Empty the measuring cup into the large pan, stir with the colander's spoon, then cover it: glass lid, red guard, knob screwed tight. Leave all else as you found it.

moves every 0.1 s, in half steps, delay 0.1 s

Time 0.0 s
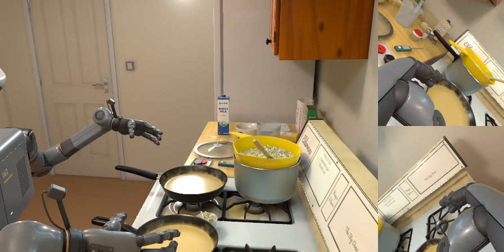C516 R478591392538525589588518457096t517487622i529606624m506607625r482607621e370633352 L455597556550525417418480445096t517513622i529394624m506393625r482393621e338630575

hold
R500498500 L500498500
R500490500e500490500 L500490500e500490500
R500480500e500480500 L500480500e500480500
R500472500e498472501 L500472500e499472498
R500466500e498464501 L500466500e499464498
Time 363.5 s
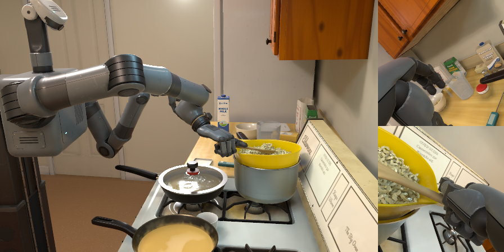C516 R529602502521595479569470434000t556600577i525548564m506546560r486545558e461526460 L494576583542588523424548456065t517494624i527413624m506412625r487460567e410616590

hold
Rm500501500r500501500
hold
Ri500500498m500501498r500500498
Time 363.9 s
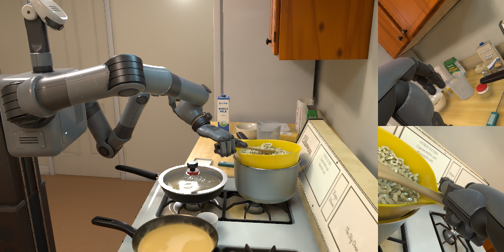C516 R529602502521595479569470434000t556600577i525547563m506546559r486545558e461526460 L494576583542588523424548456065t517494624i527413624m506412625r487460567e410616590

Ri500500499m500501500r500501500
hold
Rm500501500r500501500
Ri500500498m500501497r500500498
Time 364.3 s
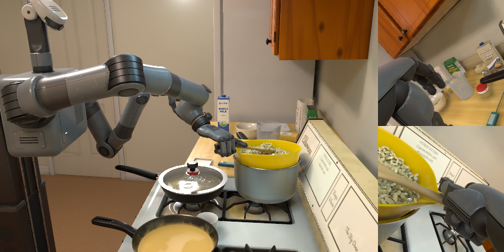C516 R529602502521595479569470434000t556600577i525547563m506546559r486545558e461526460 L494576583542588523424548456065t517494624i527413624m506412625r487460567e410616590

hold
hold
Ri500501500m500501500r500501500
Ri500501499m500501500
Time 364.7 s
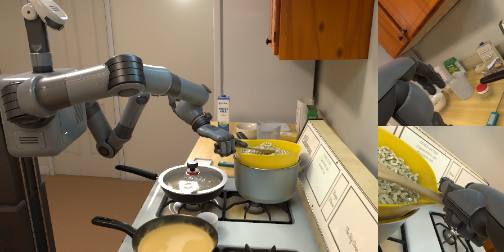C516 R529602502521595479569470434000t556600577i525546562m506545557r486545557e461526460 L494576583542588523424548456065t517494624i527413624m506412625r487460567e410616590

hold
Rm500501498r500500498
Ri500500498
Rm500501498
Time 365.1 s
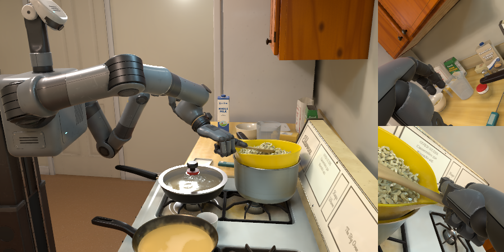C516 R529602502521595479569470434000t556600577i525547562m506545557r486545557e461526460 L494576583542588523424548456065t517494624i527413624m506412625r487460567e410616590

Rm500501498r500501498
Ri500501500m500501500r500501500
Ri500501499
Ri500501500
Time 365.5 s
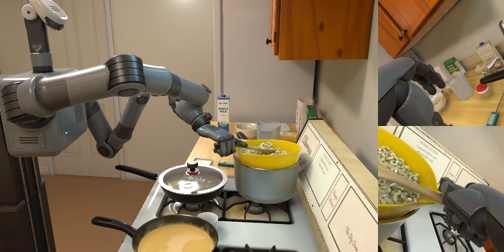C516 R529602502521595479569470434000t556600577i525546562m506545557r486544556e461526460 L494576583542588523424548456065t517494624i527413624m506412625r487460567e410616590

Ri500500498m500501497r500500498
hold
hold
Rm500501498r500501498
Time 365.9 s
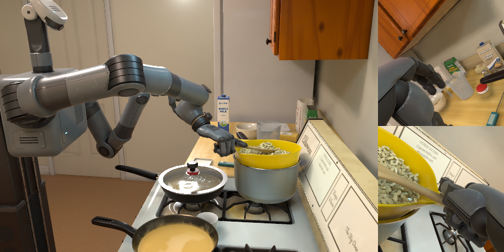C516 R529602502521595479569470434000t556600577i525546561m506544555r486544555e461526460 L494576583542588523424548456065t517494624i527413624m506412625r487460567e410616590

Ri500501500m500501500r500501500
Ri500501499
Ri500501500
Ri500500498m500501498r500501498
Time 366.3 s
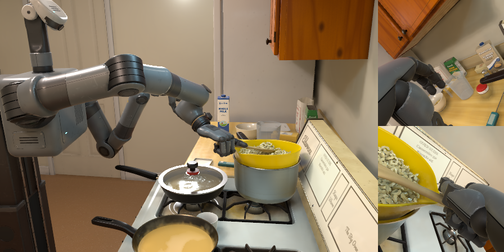C516 R529602502521595479569470434000t556600577i525546561m506544555r486544555e461526460 L494576583542588523424548456065t517494624i527413624m506412625r487460567e410616590

hold
hold
Ri500501500m500501500r500501500
Ri500501500
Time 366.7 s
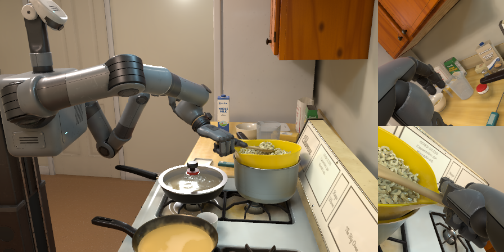C516 R529602502521595479569470434000t556600577i525545560m506544554r486544554e461526460 L494576583542588523424548456065t517494624i527413624m506412625r487460567e410616590

hold
Rm500501500
Ri500501498m500501498r500501498
hold
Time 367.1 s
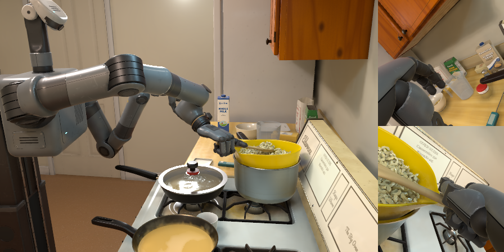C516 R529602502521595479569470434000t556600577i525546561m506544555r486544555e461526460 L494576583542588523424548456065t517494624i527413624m506412625r487460567e410616590

R502496499
R502492496498498501500r500501498
R503484492494496502500i500501498
R508476488493496504500
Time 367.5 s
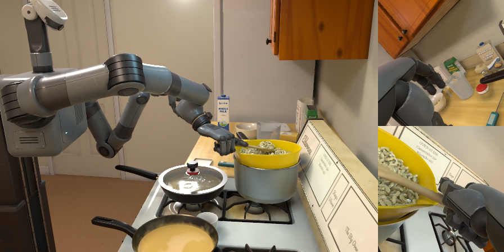C516 R530600502520595478570470435000t556600577i525545559m506544554r486543554e461525459 L494576583542588523424548456065t517494624i527413624m506412625r487460567e410616590

R511466482491494505500r500501498
R513460478488494505500i500501500m500501501r500501500
R514458477487492506500m500501500
R519454479484490506500t501500500
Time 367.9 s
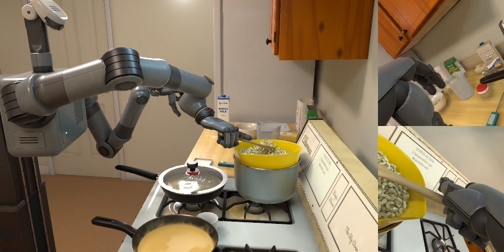C516 R532593497517594471574468441000t556600577i525545559m506544554r486543553e459522458 L494576583542588523424548456065t517494624i527413624m506412625r487460567e410616590

R524450482481486506500m500501500
R532448485477482507500i500501497m500502499r500501497
R539444487471478506500
R543440489467474505500
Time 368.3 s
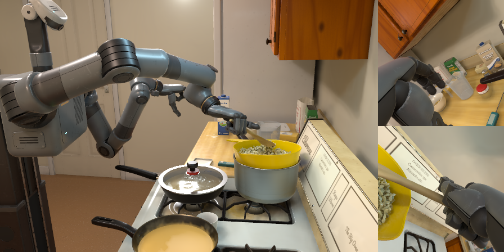C516 R538582493516589457582464456000t557600577i525545558m506544554r486543553e458517458 L494575583542588523424548456065t517494624i527413624m506412625r487460567e410616590

R547438491467470505500r500501498
R549438492466468506500r500501498
R546444489467472505500
R539450490471476504500r500501498
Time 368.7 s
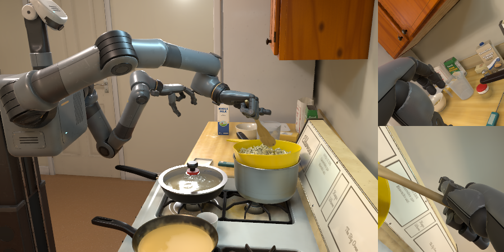C516 R549568490524576440591461486000t557600577i525545557m506544553r486543551e456512460 L494576583542588523424548456065t517494624i527413624m506412625r487460567e410616590

R530460492477480504500r500501498
R520472496486486502500r500501498
R511486498493492501500r500501498
R504494499r500501498
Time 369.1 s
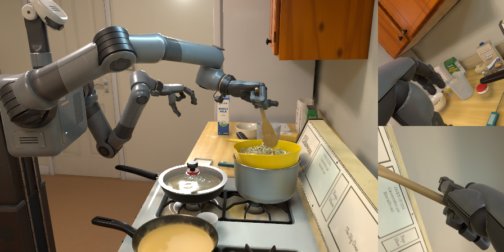C516 R555560488530567433593462504000t557600577i525545557m506544553r486542550e455510461 L494576583542588523424548456065t517494624i527413624m506412625r487460567e410616590

hold
Ri500501499
Rr500501498
hold
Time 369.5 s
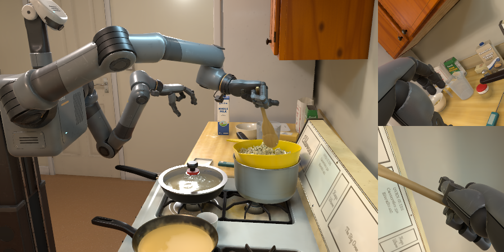C516 R555559488531567432593463505000t557600577i525545557m506544553r486542550e455510461 L494576583542588523424548456065t517494624i527413624m506412625r487460567e410616590

hold
hold
Rr500501498
hold
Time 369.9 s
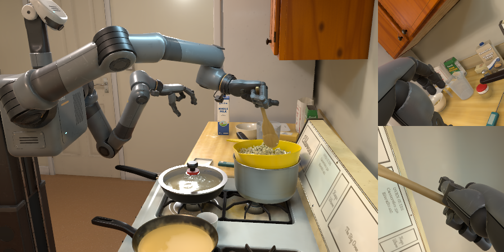C516 R555559488531567432593462505000t557600577i525545557m506544553r486542549e455510461 L494576583542588523424548456065t517494624i527413624m506412625r487460567e410616590

hold
hold
Rr500501498
hold
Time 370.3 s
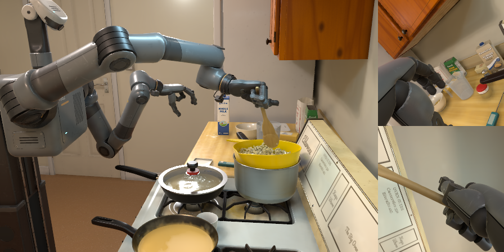C516 R555559488531567432593462505000t557600577i525545557m506544553r486542548e455510461 L494576583542588523424548456065t517494624i527413624m506412625r487460567e410616590

hold
Rm500502500
hold
hold
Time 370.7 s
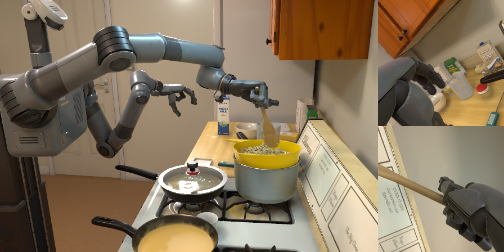C516 R555560488531567432593462505000t557600577i525545557m506544553r486542548e455510461 L494576583542588523424548456065t517494624i527413624m506412625r487460567e410616590

hold
hold
hold
hold
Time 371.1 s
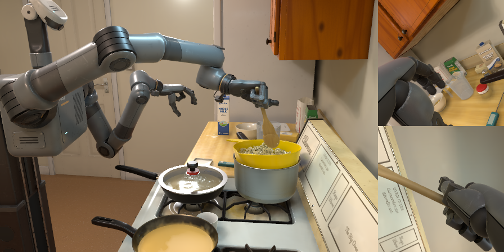C516 R555560488531567432593462505000t557600577i525545557m506544553r486542547e455510461 L494576583542588523424548456065t517494624i527413624m506412625r487460567e410616590

hold
hold
hold
hold
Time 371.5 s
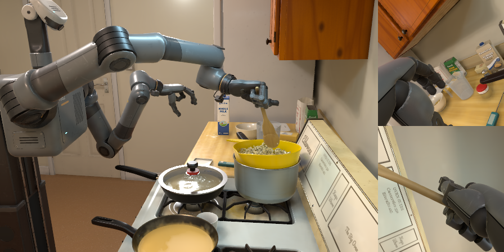C516 R555559488531567432593462505000t557600577i525545557m506544553r486542547e455510461 L494576583542588523424548456065t517494624i527413624m506412625r487460567e410616590

hold
hold
hold
hold
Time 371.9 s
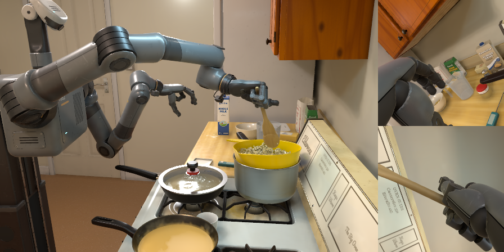C516 R555560488531567432593462505000t557600577i525545557m506544553r486542547e455510461 L494576583542588523424548456065t517494624i527413624m506412625r487460567e410616590

hold
hold
hold
hold
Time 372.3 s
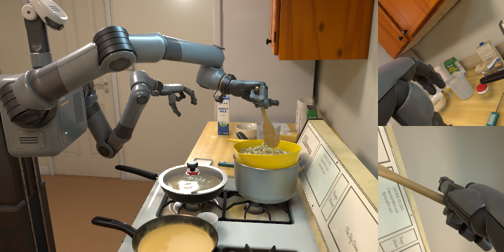C516 R555560488531567432593462505000t557600577i525545557m506544553r486542547e455510461 L494576583542588523424548456065t517494624i527413624m506412625r487460567e410616590

hold
hold
hold
hold
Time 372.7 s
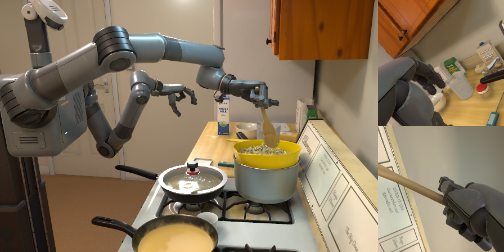C516 R555560488531567432593462505000t557600577i525545557m506544553r486542547e455510461 L494576583542588523424548456065t517494624i527413624m506412625r487460567e410616590

hold
hold
hold
hold
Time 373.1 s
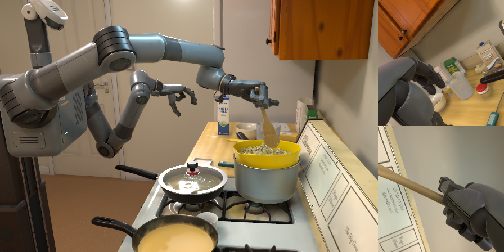C516 R555560488531567432593462505000t557600577i525545557m506544553r486542547e455510461 L494576583542588523424548456065t517494624i527413624m506412625r487460567e410616590

hold
hold
hold
hold
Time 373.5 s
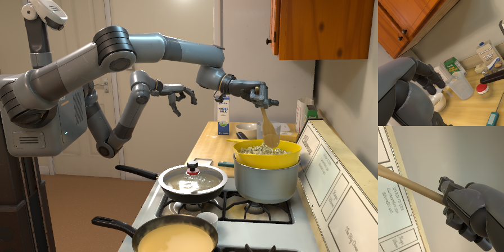C516 R555560488531567432593462505000t557600577i525545557m506544553r486542547e455510461 L494576583542588523424548456065t517494624i527413624m506412625r487460567e410616590

hold
hold
hold
hold
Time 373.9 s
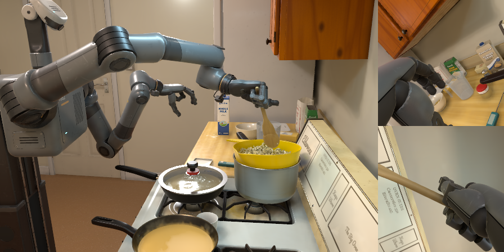C516 R555560488531567432593462505000t557600577i525545557m506544553r486542547e455510461 L494576583542588523424548456065t517494624i527413624m506412625r487460567e410616590

hold
hold
hold
hold
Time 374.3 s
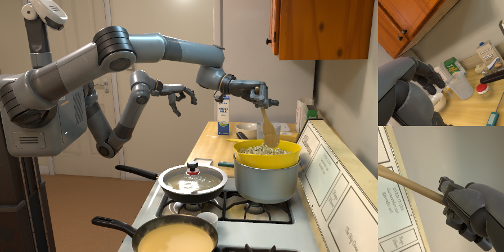C516 R555560488531567432593462505000t557600577i525545557m506544553r486542547e455510461 L494576583542588523424548456065t517494624i527413624m506412625r487460567e410616590

hold
hold
hold
hold
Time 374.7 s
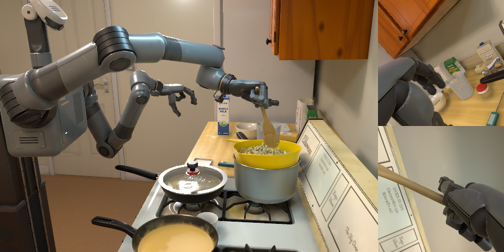C516 R555560488531567432593462505000t557600577i525545557m506544553r486542547e455510461 L494576583542588523424548456065t517494624i527413624m506412625r487460567e410616590

hold
hold
R499510496504498499500
R501522492510498496500
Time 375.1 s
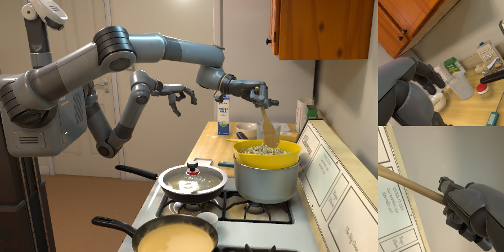C516 R555560488531567433593462505000t557600577i525545557m506544553r486542547e455510461 L494576583542588523424548456065t517494624i527413624m506412625r487460567e410616590

R501540483519498491500
R502558477526498488500
R502570472532498485500
R502580469537496484500
